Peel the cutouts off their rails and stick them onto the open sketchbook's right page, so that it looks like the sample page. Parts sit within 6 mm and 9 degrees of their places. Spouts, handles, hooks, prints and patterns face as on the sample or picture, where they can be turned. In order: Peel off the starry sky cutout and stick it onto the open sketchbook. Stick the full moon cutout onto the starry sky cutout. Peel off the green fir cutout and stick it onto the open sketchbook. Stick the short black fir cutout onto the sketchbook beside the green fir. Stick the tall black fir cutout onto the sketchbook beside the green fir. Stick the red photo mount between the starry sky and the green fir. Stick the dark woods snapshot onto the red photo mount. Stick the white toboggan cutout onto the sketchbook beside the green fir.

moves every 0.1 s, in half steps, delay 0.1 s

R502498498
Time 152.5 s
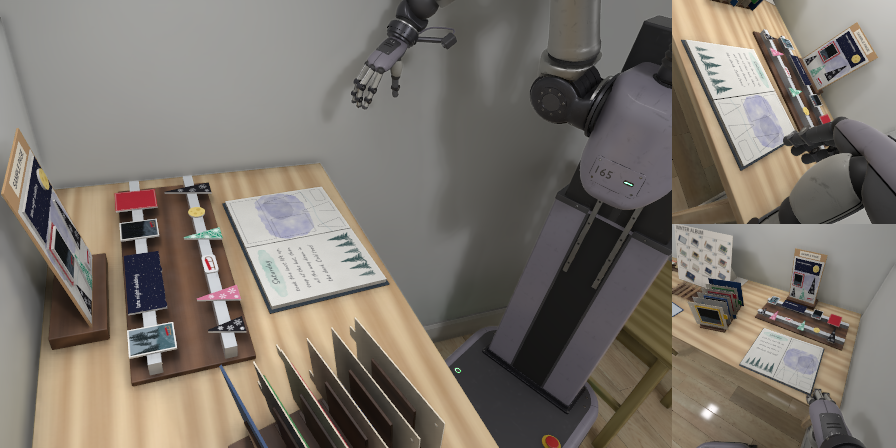C538 R533607496500600500429500430081t513490603i518589604m503590605r489590602e595520478

hold
Ri501500500r500491501
Rm501500500r500464495
Ri502500500m502500500r502446473
Rr502457456
Rr502480461
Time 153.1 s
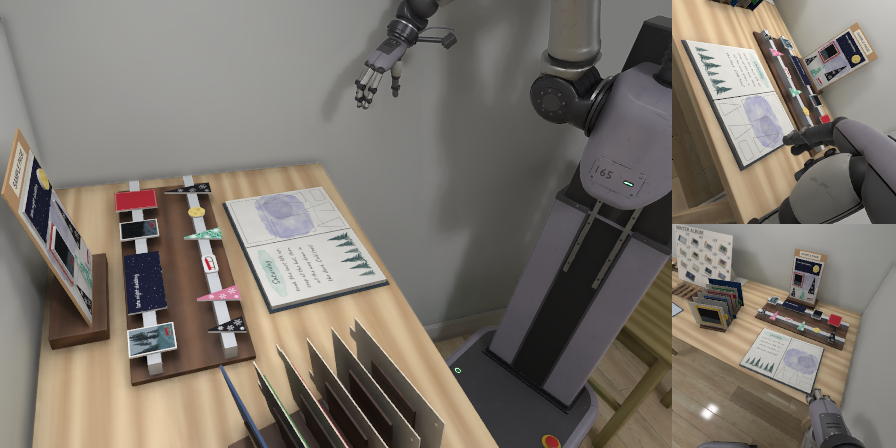C538 R533606496500600500429500430081t513490603i519589604m504590605r489553596e595520478

Rr501497479
hold
Rr500500497
R502500500
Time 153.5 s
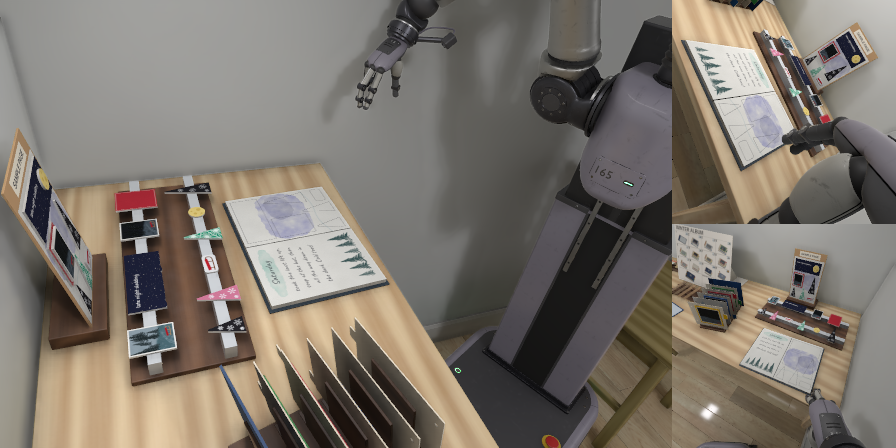C538 R533606496500600500429500430081t513489603i520589604m505590605r492533557e595520478

Re495494505
Re491488508
R500500498e488480512
Re483474518
Re479468520
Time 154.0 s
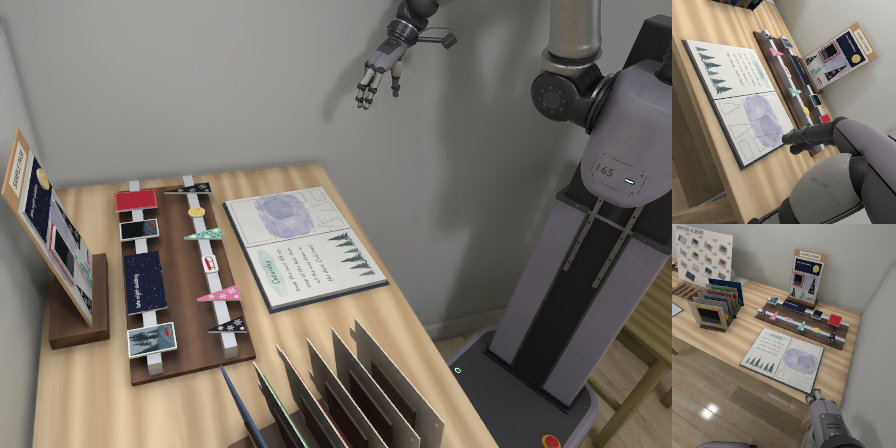C538 R533607497500600500429500430081t513489603i520589604m505590605r491533556e594519479

Re476462525
Re473458530
Re472456532
Re470456534
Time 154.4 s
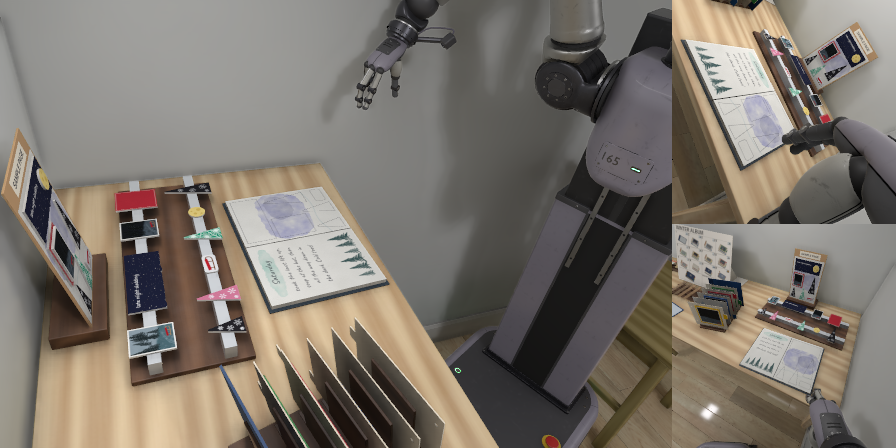C538 R533607496500600500429500430081t513489603i520589604m505590605r491533556e591514482

Re468458537
Re468460537
Re470462536
Re472466536
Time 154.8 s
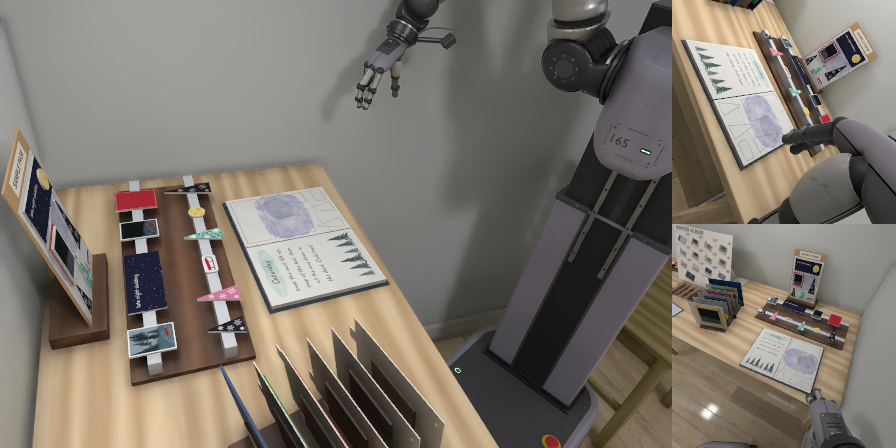C538 R533607496500600500429500430081t513489603i520589604m505590605r491533556e587507487

Re475472531
Re479476527
hold
R502496500e489486514
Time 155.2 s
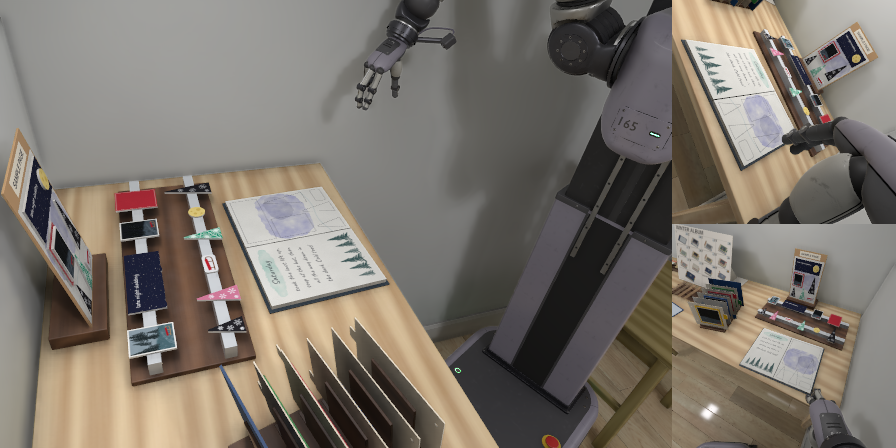C538 R533607496500600500429500430081t513489603i520589604m505590605r491533556e583502492

hold
R502496498
R502498498
hold
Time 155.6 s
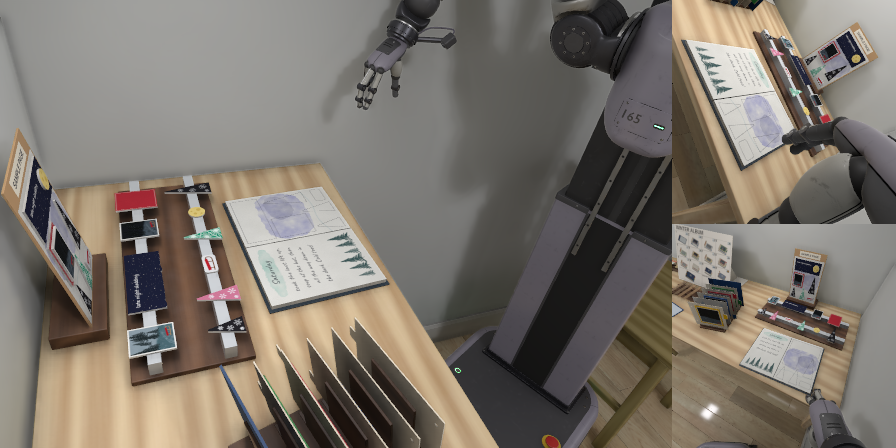C538 R533607497500600500429500430081t513489603i520589604m505590605r491533556e581501494

hold
hold
B505498504
B514494512
B525490522
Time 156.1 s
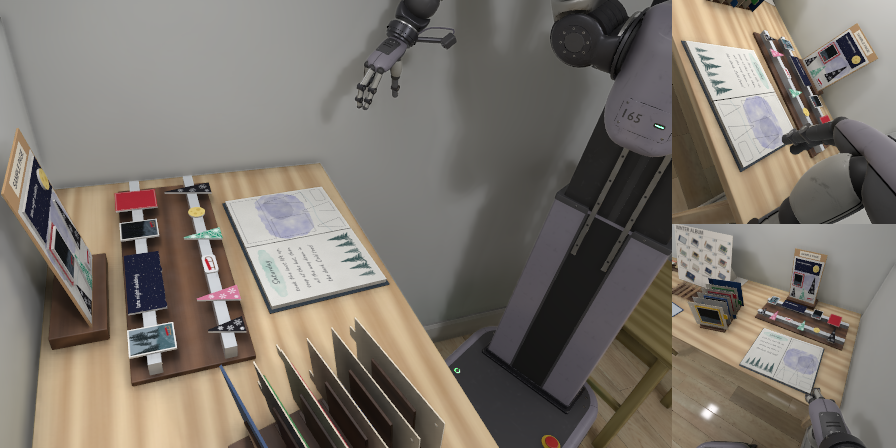C538 R532606495500600500429500429081t513489603i520589604m505590605r491533556e581501494

B536486531
B545482539
B553479546
B558477551
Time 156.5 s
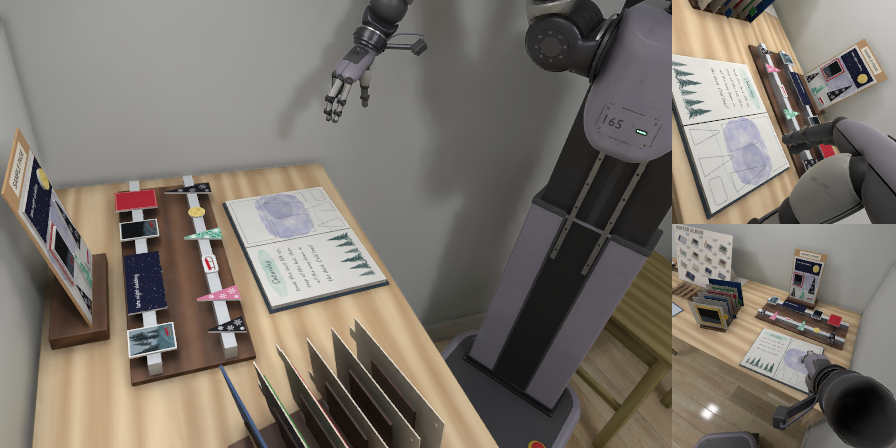C538 R514607476500600500436500423081t513489603i520589604m505590605r491533556e565501481

B562477555
B564476556
B564476556
B562477554
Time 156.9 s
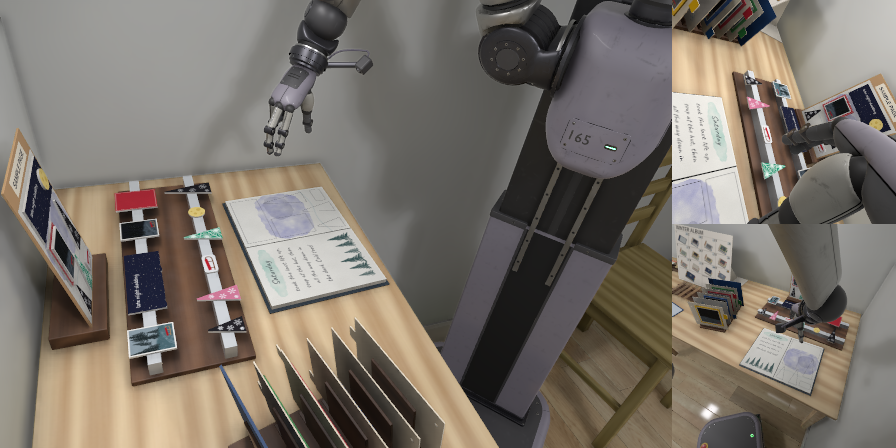C538 R489607441500600500449500414081t513489603i520589604m505590605r492533556e539500455

B557479550
B551481545
B543483538
B533486530
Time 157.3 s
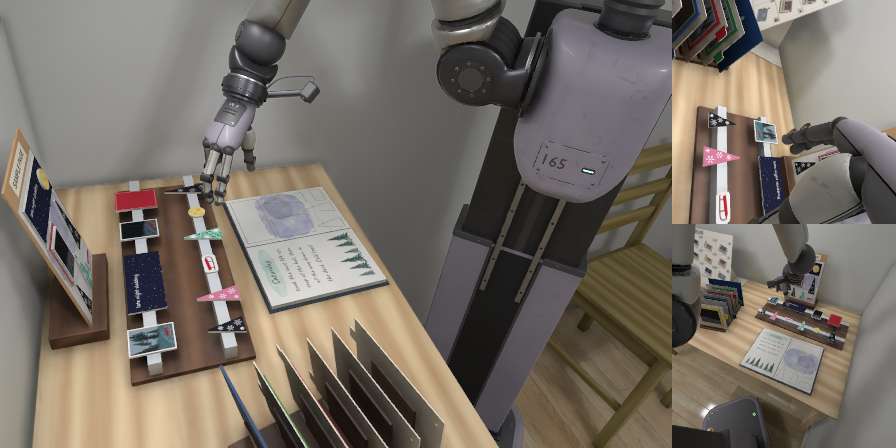C538 R471607406500600500462500408081t513489603i520589604m505590605r491533556e519500427

B522490520
B512495510
hold
hold
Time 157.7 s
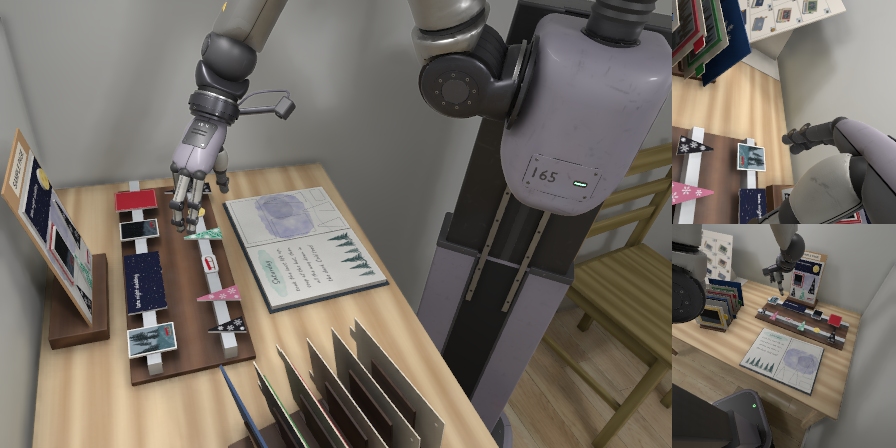C538 R466607394500600500467500406081t513489603i520589604m505590605r491533556e511500413

hold
hold
hold
hold
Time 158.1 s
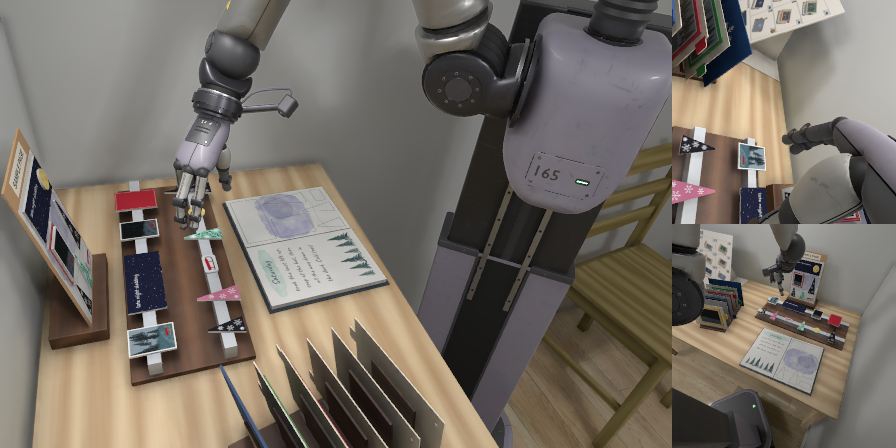C538 R466607394500600500467500406081t513489603i520589604m505590605r491533556e511500413

hold
R502500499t500501500i500499500m500499500
R495504486500508500500t500509501i500492501m500491500e495506482
R486514469500516500500t500510501m500490500e490512460
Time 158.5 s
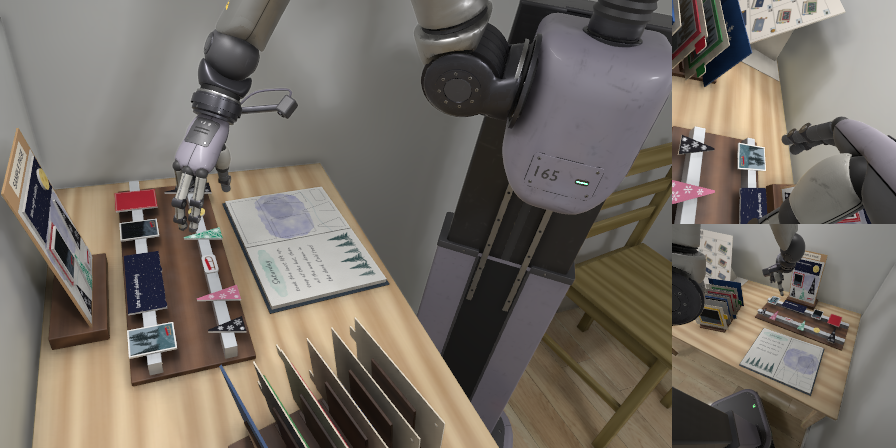C538 R466607394500600500466500406081t513490603i520588605m505589605r491533556e511500413

R473524445500528500500i500493501m500495500e485522432
R462536426500538500500t500502500i500499500e483532410
R454546417500544500500t500506501i500496500m500497500r500500499e478542403
R447554419499548502500t500501500i500499500m500498500r500501500e473550414
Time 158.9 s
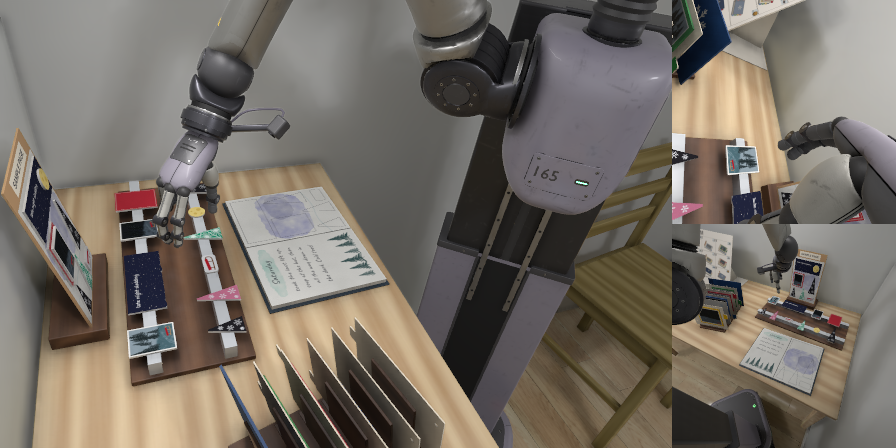C538 R462610386500600500453500412069t513499604i520580606m505582605r491533556e509503405

R441562434499548502500t500499500m500498500e465558430
R435570456499550502500t500498500
R432572490500550500500
R434572522500550500500r500499500
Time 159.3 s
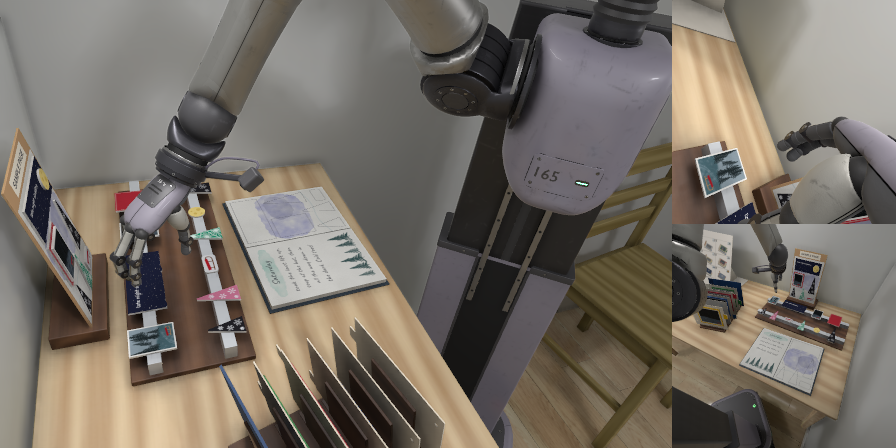C538 R452620377500600500432500426067t513500605i520579606m505579605r491534556e504511393

R440566552500550500500
R447560573499548502500
R457552584499548502500
R463544585499544502500
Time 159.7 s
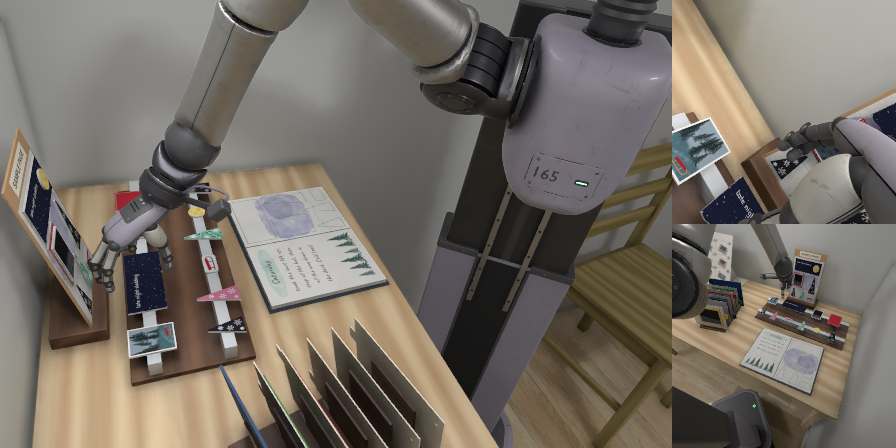C538 R443631384501600500415501447067t513500605i520579606m505579605r492533556e497521390

R473532571499536502500
R481522555502526501500
R489512532502516501500
hold
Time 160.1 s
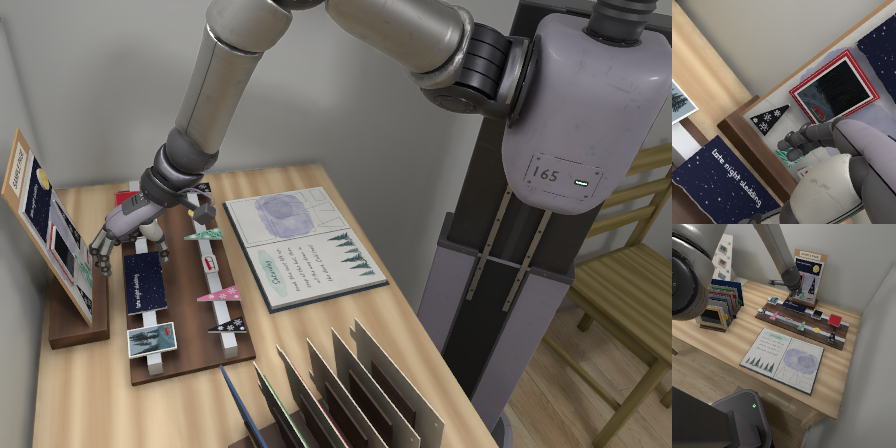C538 R438636395500600500407500464067t513500605i520579606m505579605r492533556e493527391

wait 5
R504498499
hold
hold
hold
R506506502
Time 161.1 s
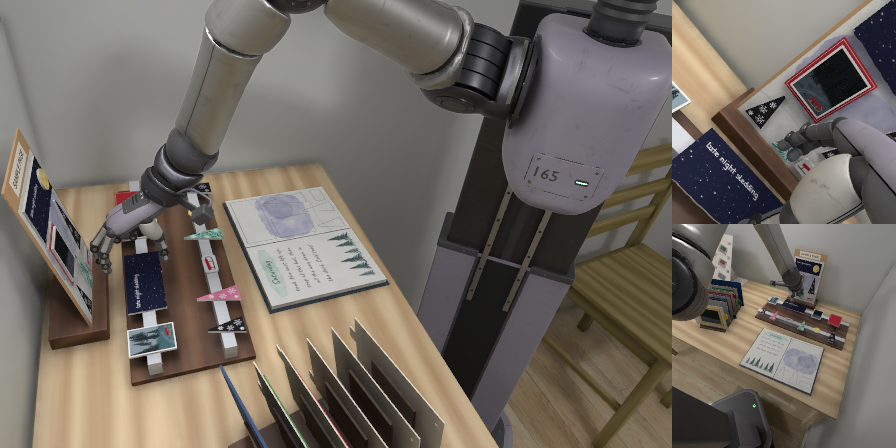C538 R438637396500600500406500466067t513500605i520579606m505579605r492533556e492528391

R508514502
R510526503
R510536503
R509542505
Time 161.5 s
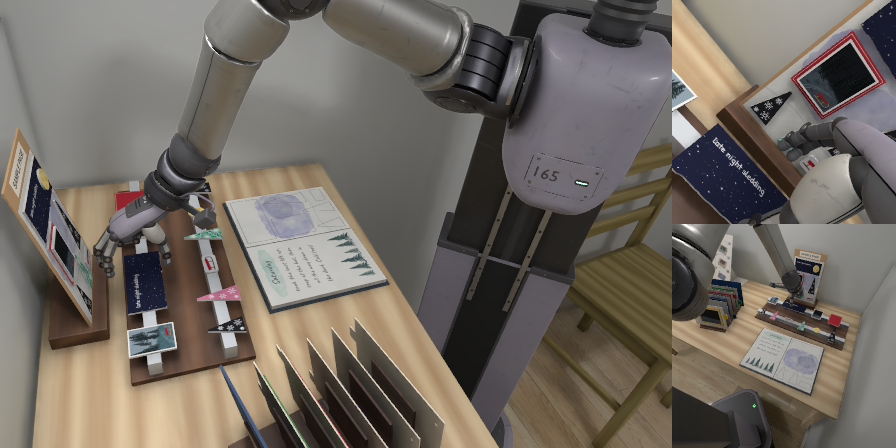C538 R439639396500600500406500466067t513500605i520579606m505579605r492533556e492530390

R510544503498500501500
R506536502
R504526501
hold
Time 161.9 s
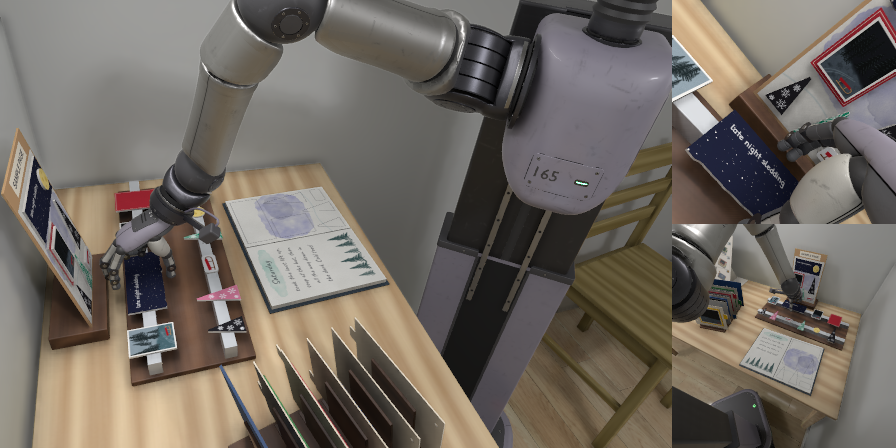C538 R440646396500600500406500466067t513500605i520579606m505579605r492533556e489536389

hold
hold
hold
Rt500503500i500497500m500496500
Rt500507500i500494500m500493500
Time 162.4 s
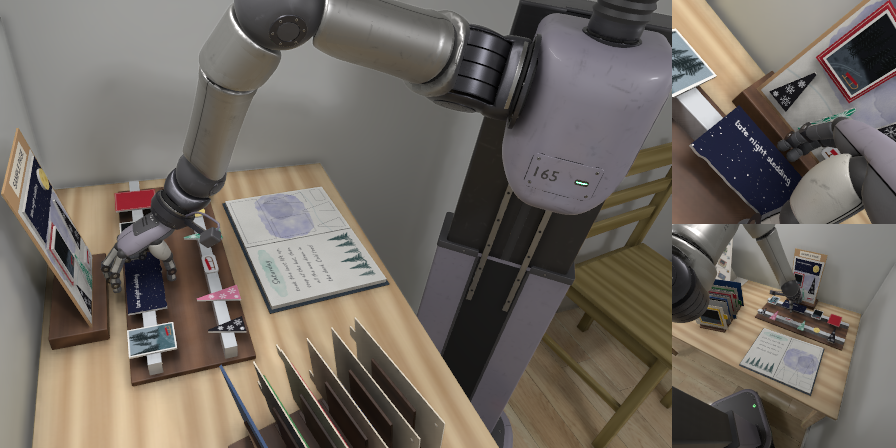C538 R440647396500600499406499466067t513500605i520579606m505579605r492533556e489537389

Rt500504500i500498500m500498500
Rt500501500i500498500m500498500
Rt500503500i500496500m500495500
Ri500496500m500495500
Ri500496500m500496500
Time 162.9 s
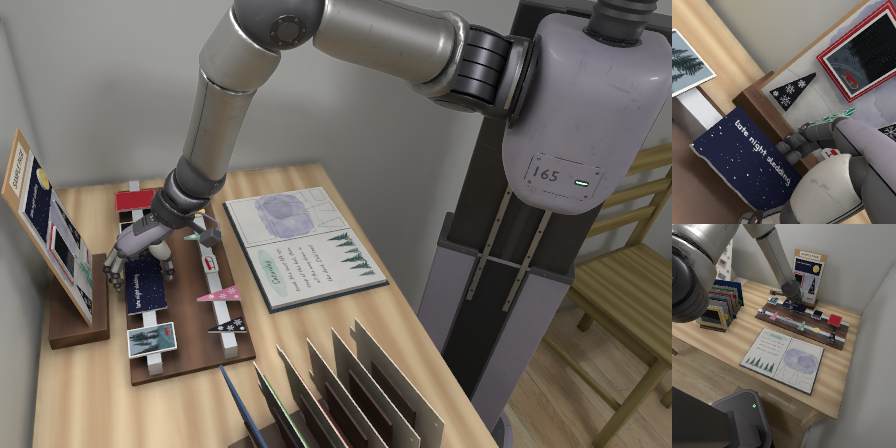C538 R440647396500600499406500466057t513505605i520574606m505573605r492533556e489537389

Rt500501500i500500499m500499500
Rt500507500i500498500m500496499r500501499
Rt500513499i500495500m500493499r500500497
Rt501515499i500493500m500492499
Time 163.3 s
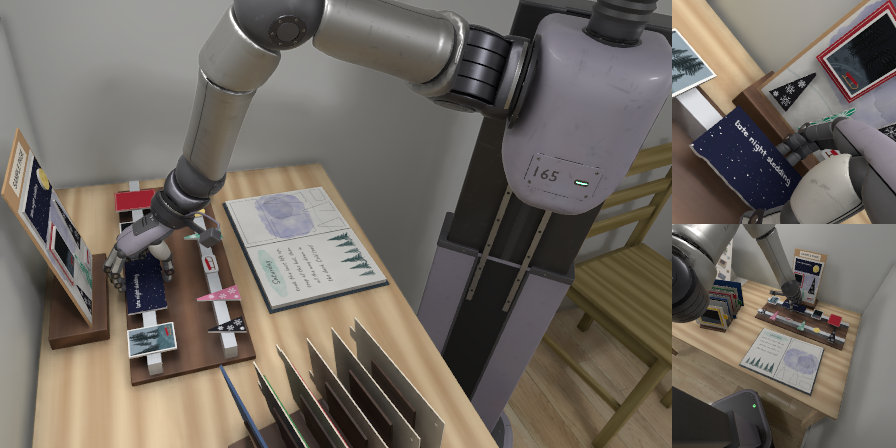C538 R440647396500600499406500466053t513506605i520572605m505571605r491534555e489537389

Rt501516498i499492499m500491498r500500498
R502498499i499492499m500490498r500500498
Rr500500498
Rt501514499i500494500m500492499r500500498
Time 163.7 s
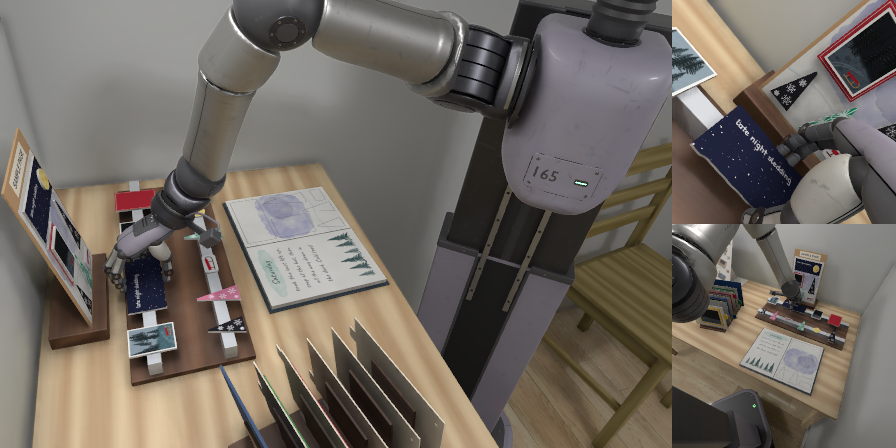C538 R440647396500600500406500466050t513508605i520570605m505570605r491534552e489538389

Rt500511499i500495500m500493499r500500498
Rt500509499i500496500m500494499r500500498
Rt500508499r500501498
Rt501508500i500496500m500495499r500501498
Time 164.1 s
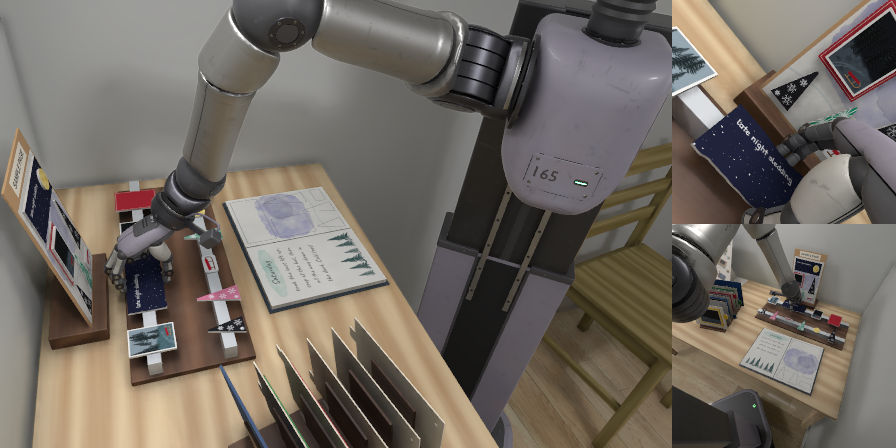C538 R440648396500600499406500466050t513508605i520570605m505570605r492534550e489538389

Rt501508500i500497500
Rt501507500r500501499
Rt501509500i500496500
Rt501510499m500494499
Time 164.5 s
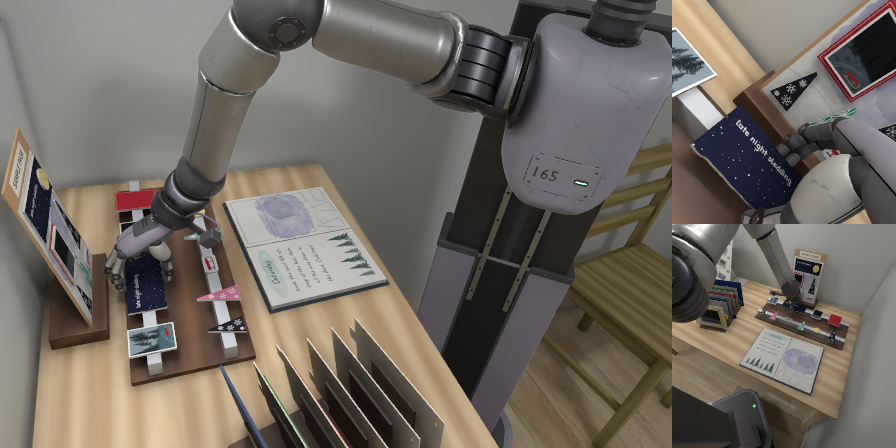C538 R440647396500600499406499466051t513507605i520570605m505570605r491535548e489538389

Rt501511499i500495500m500493499r500501499
hold
R502498501
Rt501510500m500494499
